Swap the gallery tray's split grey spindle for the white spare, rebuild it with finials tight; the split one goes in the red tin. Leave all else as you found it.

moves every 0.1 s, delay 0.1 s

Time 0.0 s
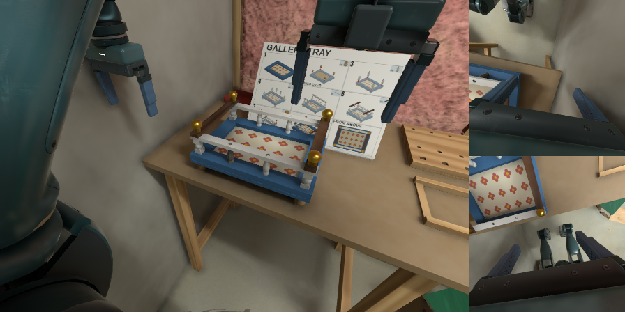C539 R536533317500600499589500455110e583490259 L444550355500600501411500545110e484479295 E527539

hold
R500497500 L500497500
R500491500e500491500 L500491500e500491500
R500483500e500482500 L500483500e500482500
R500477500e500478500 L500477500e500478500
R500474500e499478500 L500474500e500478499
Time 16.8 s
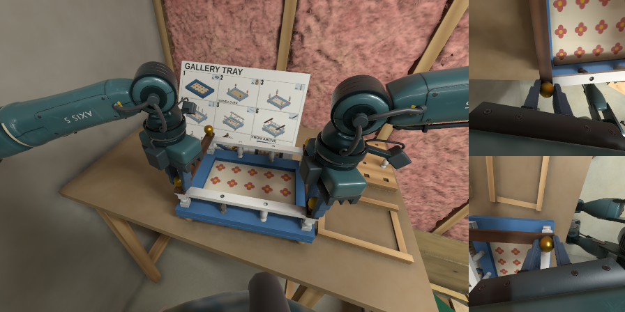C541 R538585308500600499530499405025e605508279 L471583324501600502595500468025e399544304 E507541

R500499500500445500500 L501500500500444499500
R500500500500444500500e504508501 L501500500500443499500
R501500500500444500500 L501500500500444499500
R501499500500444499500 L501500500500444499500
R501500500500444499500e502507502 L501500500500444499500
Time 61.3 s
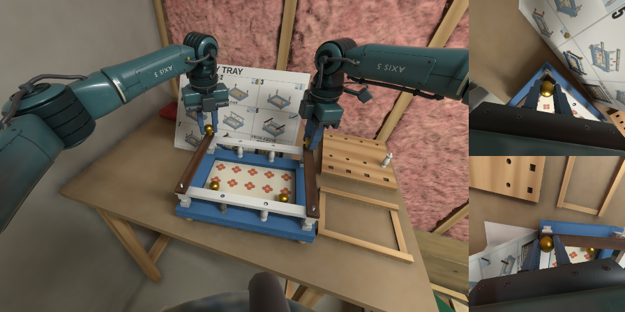C541 R549584358501600499533499406025e589522295 L482582373501600501586499551025e431539317 E507541

R500500500500443500500 L500500500500442501500
R500499500500443500500e501500499 L500498500500443500500
R500497500500442500500 L500496500501443500500
R500494500500443500500 L500494500501443500500
R500493500499447500500 L500493500500446500500e502502500
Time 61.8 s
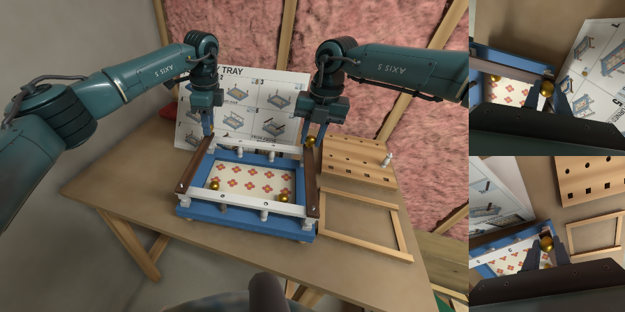C541 R549583358501600500597499476025e590523294 L482581373500600501504499600025e432539317 E507541

R500495500499466500500 L500495500500466500500
R500498500500488500500
hold
R500500500
R499499500 L500499499500503500500
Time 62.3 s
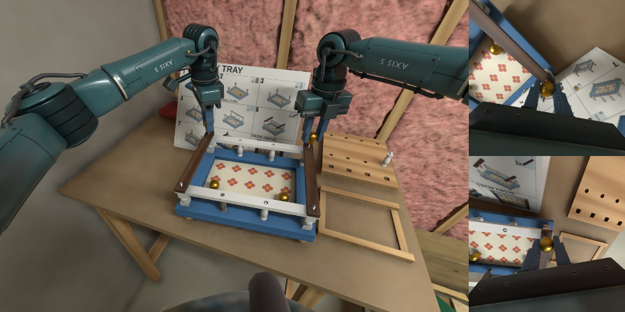C541 R549580358501600499599499516025e590523294 L482578373500600501464499593025e432538317 E507541

R498494498500503500500 L502494497500518500500
R495489496500506500500 L503488494499534500500
R489491492500508500500 L506490489499545500500
R483497488500510500500 L508496485500551500500
R479505484500511501500 L510504482500553500500
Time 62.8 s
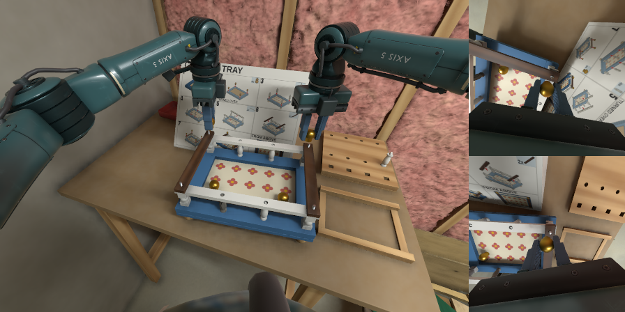C541 R546577355501600499600499506025e590521294 L484575369500600501519499598025e432536317 E507541

R477512482500511501500e499499502 L511509480499553500500
R478519483499511500500e498502502 L512514479499553500500
R481524486499511500500e496504503 L511517480499553499500
R486528490500510501500e498510503 L509521482499553500500
R492529494500508501500e499513503 L508522486499551500500
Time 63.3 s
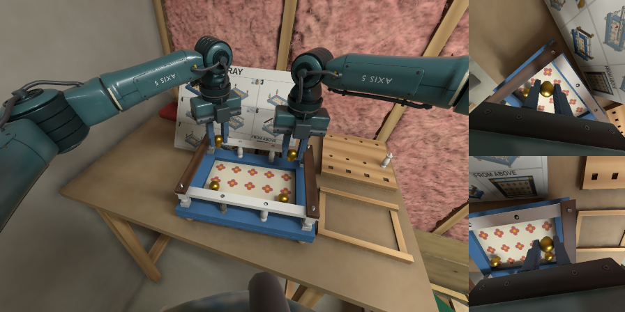C541 R534589346500600499599500483025e589524295 L491584357500600501597500525025e428541316 E507541

R497531497500505500500 L506528491499541500500
R499531499 L502533496500528499500
R500526500 L500535499500515499500
R500518500 L500532500500505500500
R500510500 L500519500
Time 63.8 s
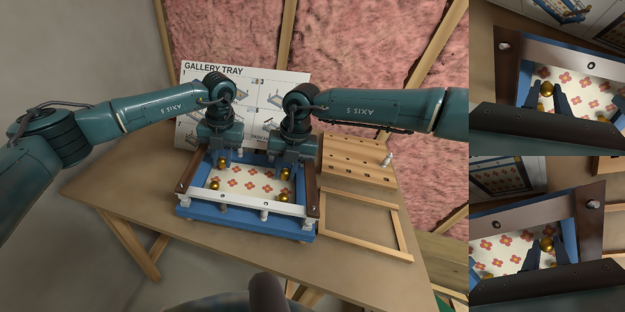C541 R533603345500600499598500479025e588530296 L492599355501600500598499479025e427548316 E507541

L500506500
hold
L500500500
R500500500500500500510 L500500500500500500510
R500500500500500500509 L500500500500500500509
hold
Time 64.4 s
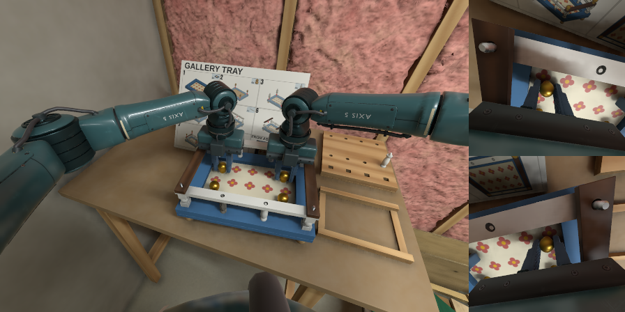C541 R533604345500600499598500479031e588531297 L492602355500600500598500479035e427550315 E507541

hold
R500497500 L500497500
R500483500 L500484500
R500467500500500500508 L500469500500500500508
R502456497 L498457500
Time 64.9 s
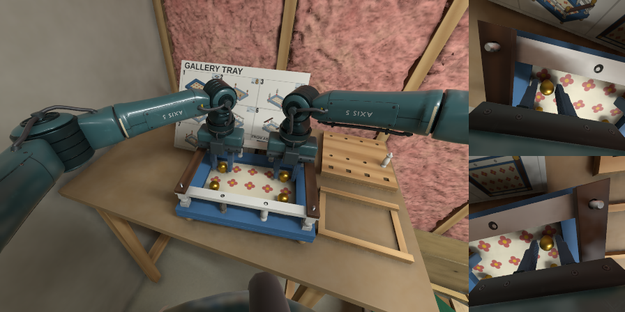C541 R533599345500600499598500479035e588528296 L492597355500600500598500479035e427547316 E507541

R505451492 L493451499
R513454482 L483452496
R518462472e526477479 L474460494
R520479469 L472478494e476483493
R518495472 L475495495e477491492
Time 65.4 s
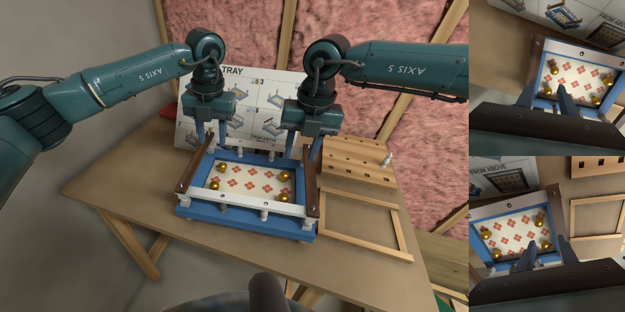C541 R539576336500600500598500479042e599516287 L483574353500600501598500479042e419536314 E507541

R511511483 L485511497e484503494
R505520494 L495520499e494509498
R501516499 L499515501500500500500
hold
L500501500
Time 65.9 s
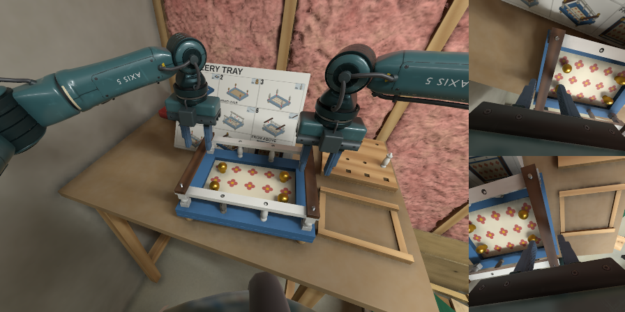C541 R543581329500600499598500479042e603519285 L478580352500600501598500479042e414538312 E507541

R500501500
hold
hold
hold
R499505500501499500500 L500505500
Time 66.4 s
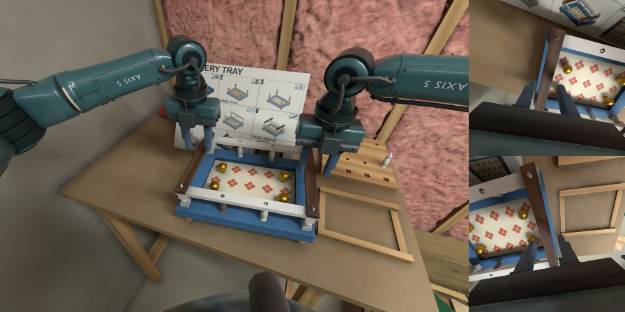C541 R543582329500600499598500479042e603519285 L478580352500600501598500479042e414538312 E507541

R499511499501499500492 L500511501500500499492
R500514499 L499514501
R500514500 L499514500
R500510500 L500510500
R500505500 L500505500
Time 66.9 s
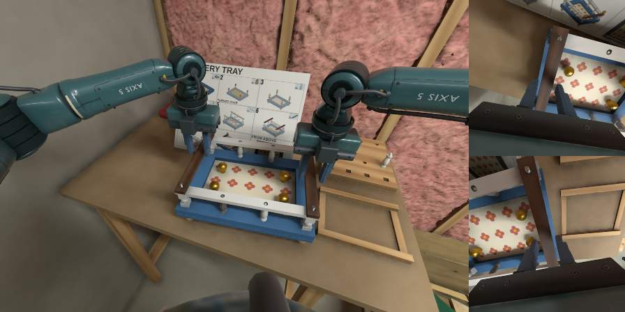C541 R543587329500600500598500480034e604521285 L478585352501600501598499479034e413541312 E507541

hold
hold
R500500500500500500479 L500500500500500500479
hold
hold
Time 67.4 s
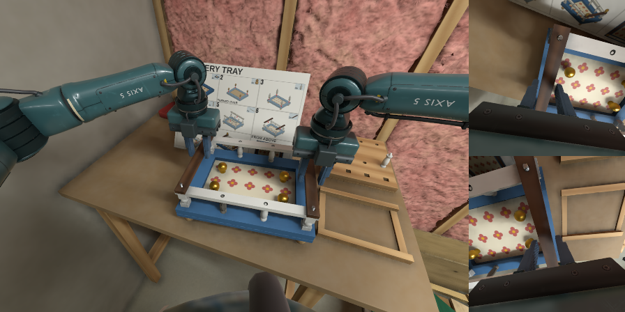C541 R543589329500600500598500480025e604522286 L478586352501600501598499479024e413541312 E507541

hold
hold
hold
R500485500 L500487500
R501472499 L499474500
R506474498 L496474501
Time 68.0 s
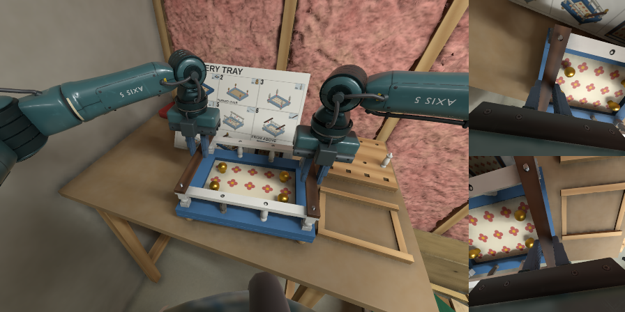C541 R543586329500600500598500480023e604521285 L478584352501600501598499479023e413540312 E507541

R514485495 L492484502
R527502492 L483502504
R537517488e526507477 L475519505
R541527486 L470532506
R541531487 L469538506500499501500
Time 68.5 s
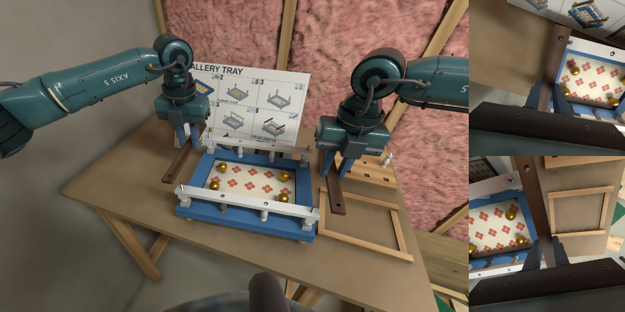C541 R554582326500600500598500480023e612520277 L471581354501600501598499479023e409539310 E507541

R540535487 L471541506
R537537488 L474542505
R533539489501501499500 L477544505500500500500
R527541491 L481544504
R516537495 L489538502499500501500
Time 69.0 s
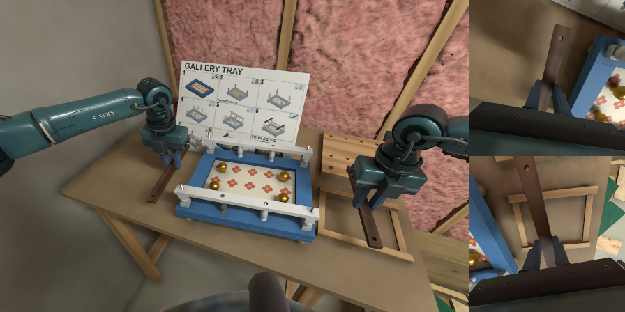C541 R577604318500600500598500479023e625532262 L454606357501600500598499480023e400550304 E507541

R506529498e500508501 L496529501
R501516500e498502504 L500516500
hold
hold
R500500500
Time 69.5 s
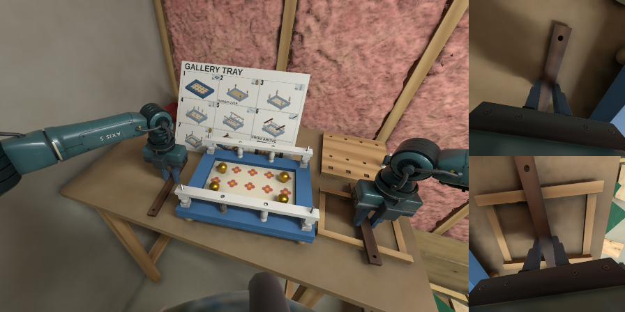C541 R579615317500600500598500479023e625535263 L453617358500600499598500480023e401553304 E507541

R500500500500500500510 L500501500501500500510
R500500500500500500509 L500501500501500500509
hold
hold
R500499500 L501497500500501500500
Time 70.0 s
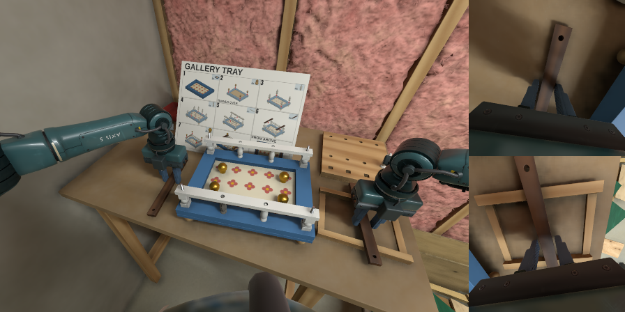C541 R579615317500600500598500479032e625535263 L453617358500600500598500480032e401553303 E507541

R501491501501501500500 L502486499500504499500
R503481504501502499500 L504473497500509499509
R510477513502505498503 L512464490500518500500
R518477523504508497500 L522461484500526500500
R524478529505509497500 L528463480500527500500
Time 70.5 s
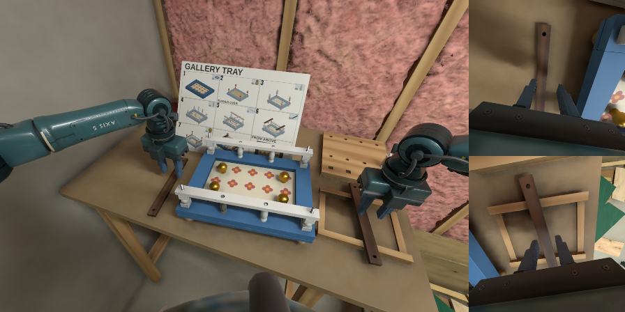C541 R583607322503600503596498474035e626533262 L457605355500600501591500460041e400549304 E507541

R527480532505508497500 L531467477499525500500
R527483534504507498500 L533469475499524500500
R528485536504507498500 L535470474500522499500
R529487535504507497500e491494513 L536473474500521499500e518486510
R528488535504506498500e490494514 L537476473499522500500
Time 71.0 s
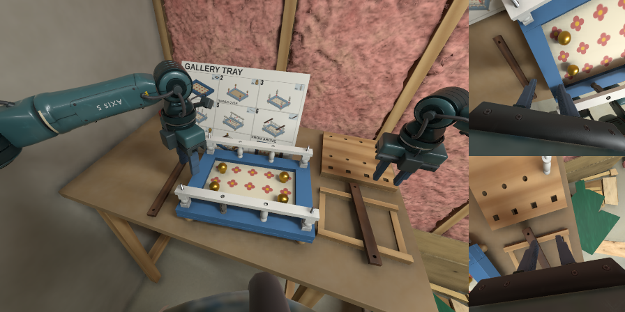C541 R599596342509599511591496458035e622529267 L477585339501600501560500420041e407541309 E507541

R528489536505506498500 L537478472499522500500
R529491536505507498500 L538479472500523500500
R530494536505507498500 L539483471500525500500
R529497535506508497500 L540488471500528499500
R525503530506509497500 L536498474500533499500
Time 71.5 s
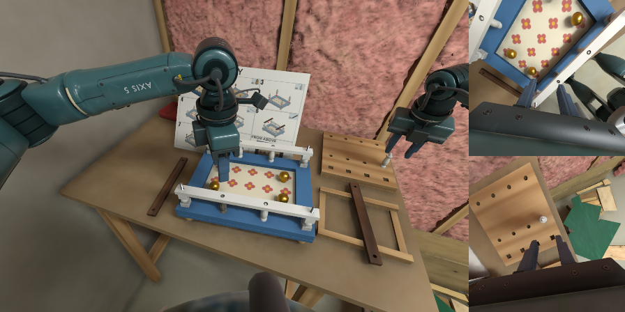C541 R613592360513598518585498448035e617529275 L496575325501600501522501402041e420536314 E507541

R519509524507509498500 L530508478500534500500
R510515514505506498500 L517517487500523500500
R504516505 L507521495500511499500
R500511500 L501515499500504499500
R500505500
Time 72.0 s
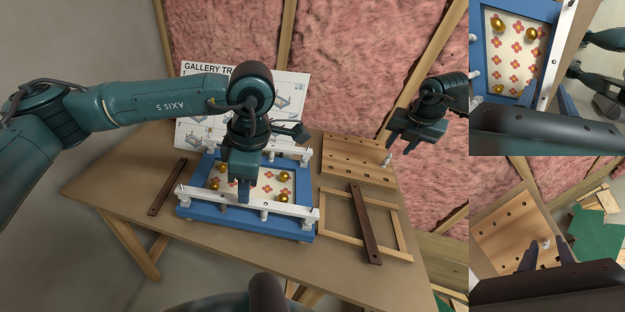C541 R620598369518596523579500439035e611534281 L506582317501600501479501402041e431539317 E507541

L500501500
hold
hold
hold
L499506499499500500500
L497511497499500501492
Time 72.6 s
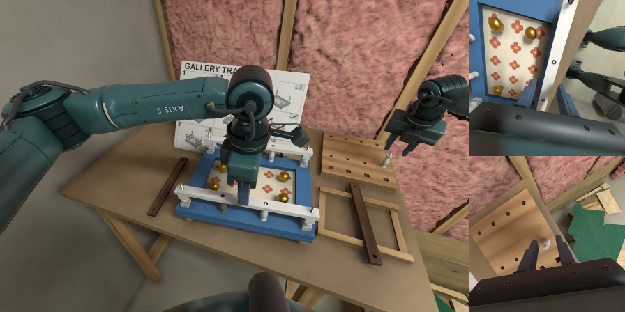C541 R620598369518595523579500439035e611534281 L506583317501600501479501402041e431539317 E507541

L498514497
L500513499
L500510500
L500505500
hold
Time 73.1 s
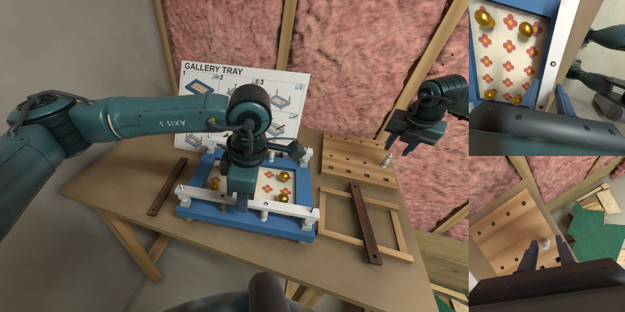C541 R620598369518595523579500439035e611534281 L506589316500600500479500402033e430543317 E507541

L500500500
L500500500500500500479
hold
hold
hold
hold
